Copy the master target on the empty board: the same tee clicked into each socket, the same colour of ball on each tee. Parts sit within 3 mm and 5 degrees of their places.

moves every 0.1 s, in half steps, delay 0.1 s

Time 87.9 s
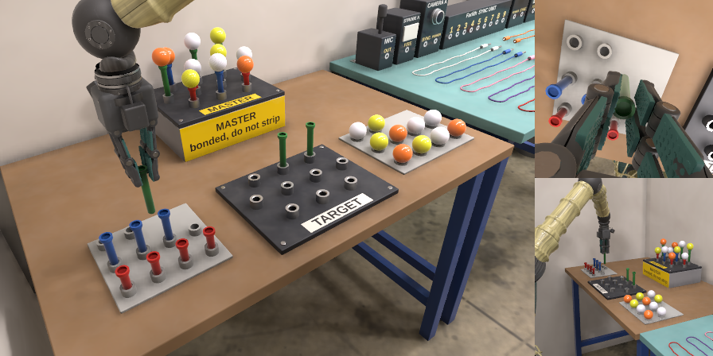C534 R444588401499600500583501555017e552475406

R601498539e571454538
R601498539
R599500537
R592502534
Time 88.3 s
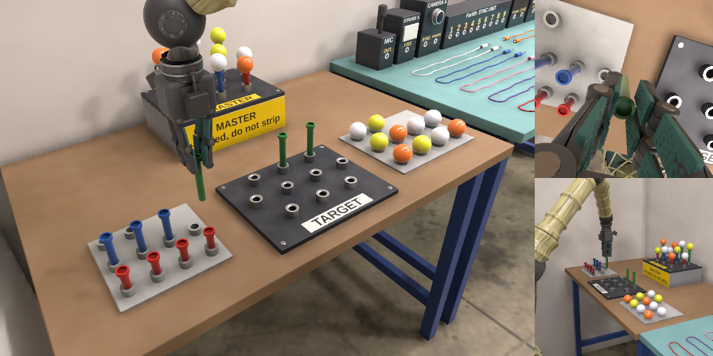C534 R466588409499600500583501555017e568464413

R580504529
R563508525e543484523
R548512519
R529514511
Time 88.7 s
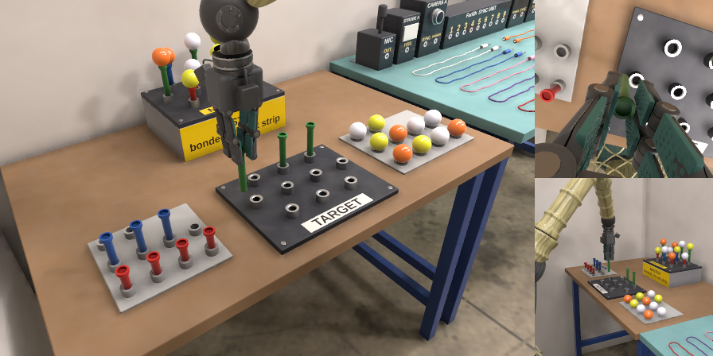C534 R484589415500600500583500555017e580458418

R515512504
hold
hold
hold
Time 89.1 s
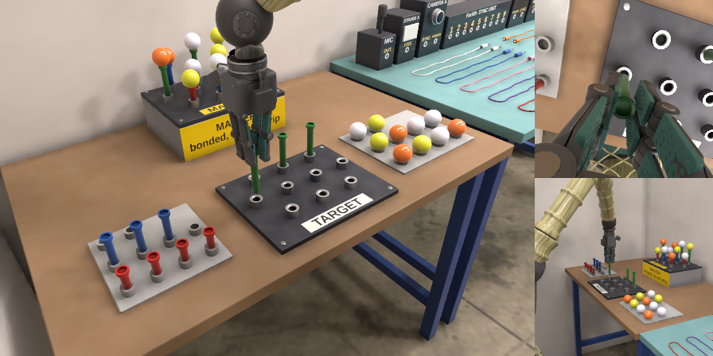C534 R488591417500600500583500555017e582458419

hold
R500510498
R500522498
R498530500
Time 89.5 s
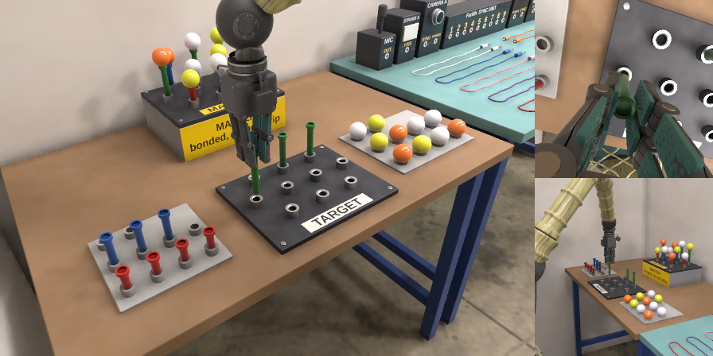C534 R488592417500600500583500555017e582458419

R498532500
R500530500
R502528498
R500524500
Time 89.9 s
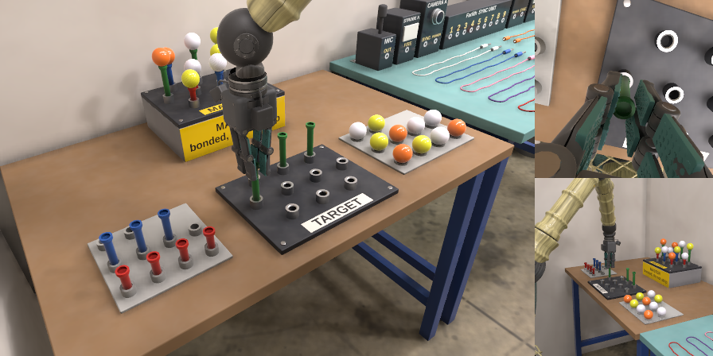C534 R488599417500600500583500555017e578460419

R500522500
R500520500
R500514500
R500506500e501504506
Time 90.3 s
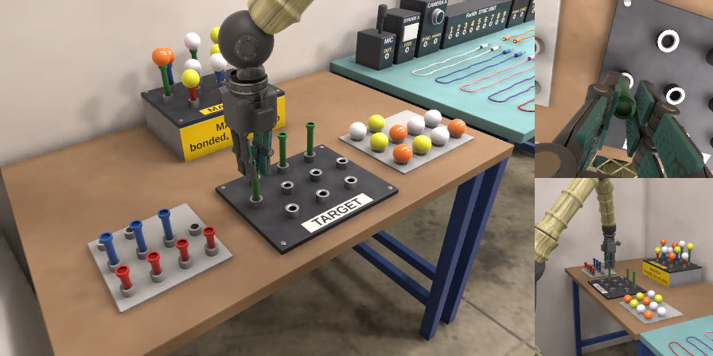C534 R488599417500600500583500555017e577461419

R500498500
R500496500
hold
hold
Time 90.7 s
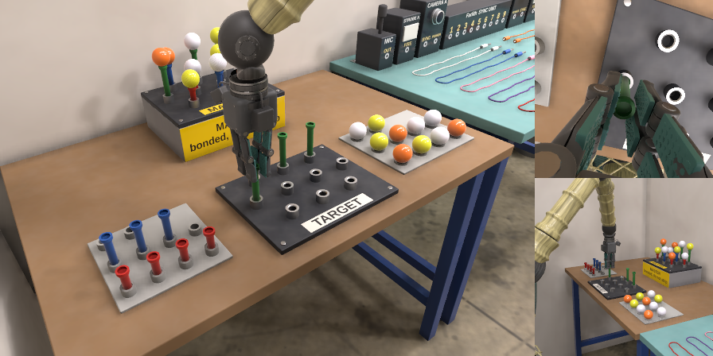C534 R488599417500600500583500555017e578461420

R500498500500500500511
R500500500500500500522
hold
hold
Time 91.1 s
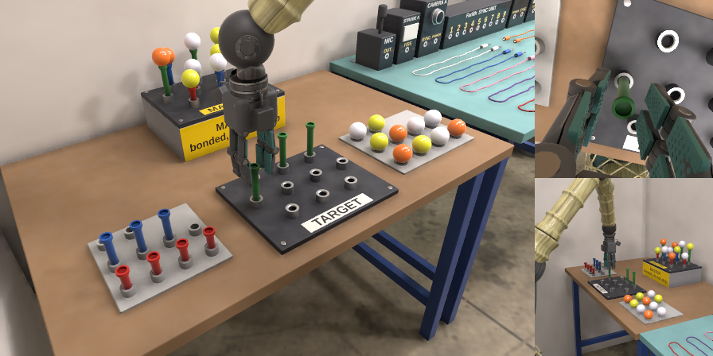C534 R488599417500600500583500555039e578461420

hold
R500498498
R500486498
R500470500
R498452498
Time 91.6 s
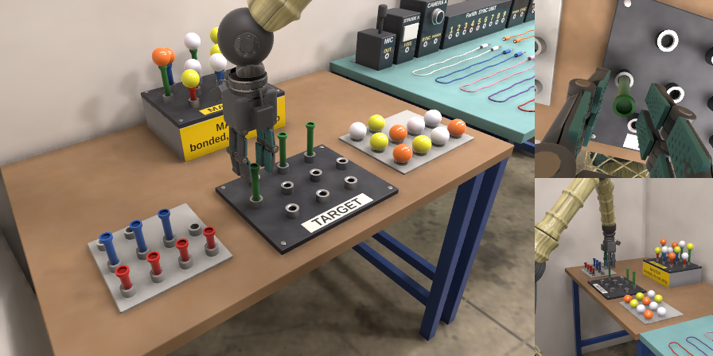C534 R488597417500600500583500555039e578460420

R489444491
R463458476
R437480461e459514478
R420500448e439528475
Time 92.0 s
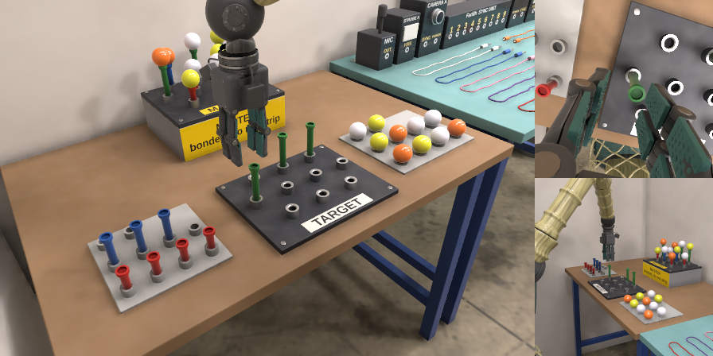C534 R483587414500600500583500555039e581457417

R416512447e430534467
R416518447e428538464
R418522449e430542466
R424524450
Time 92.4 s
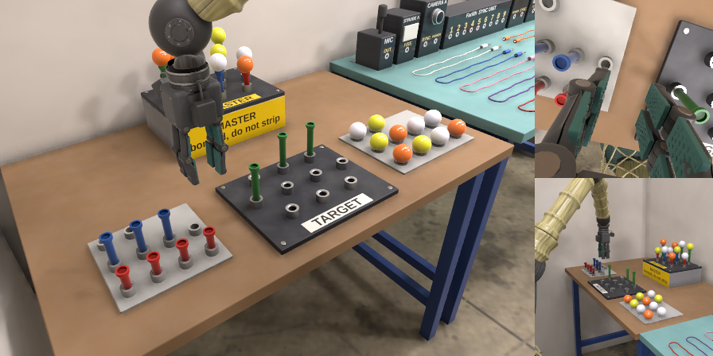C534 R464590403501600500583500555039e566464410

R435524457
R450522467
R463522476
R478518486
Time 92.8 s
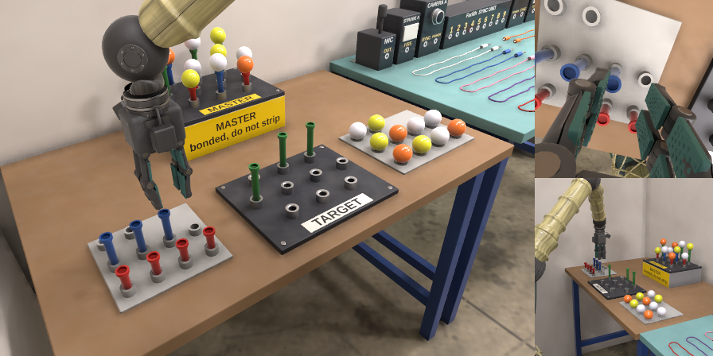C534 R451595394501600500583499555039e554472404

R489514493
R496506498
R500502500
hold
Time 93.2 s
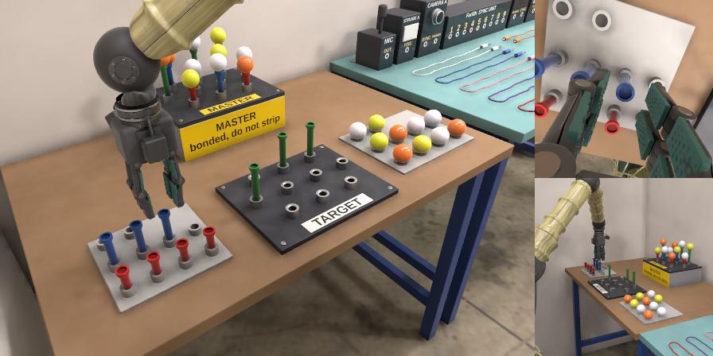C534 R449598393500600500583500555039e550475402

hold
R500512502
R500524502
R502532500e489518509
R502534500e489518509
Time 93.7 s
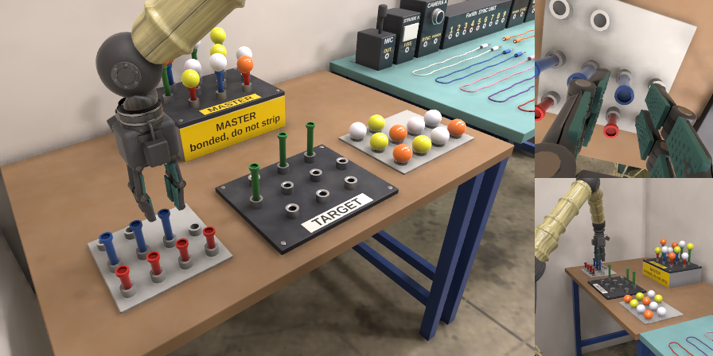C534 R449600393500600500583500555039e550476402

R500528502
R500516500
R502506498
R502502500
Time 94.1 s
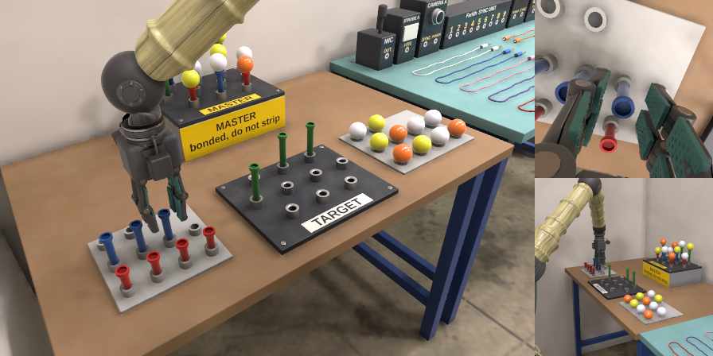C534 R449606394500600500583500555039e548479404

R500500500
R500500500500500500461
hold
hold
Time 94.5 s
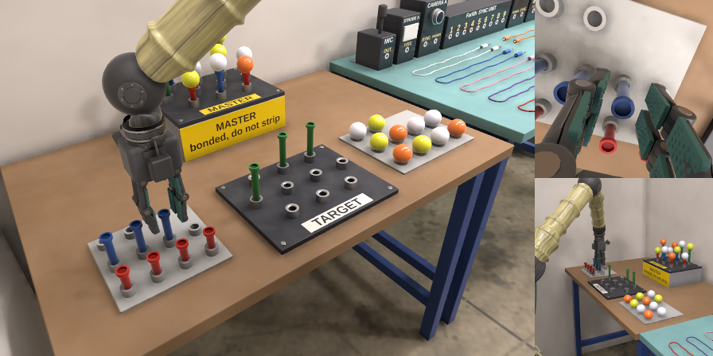C534 R449606394500600500583500555037e548479404

hold
hold
hold
R500482498
R500462498
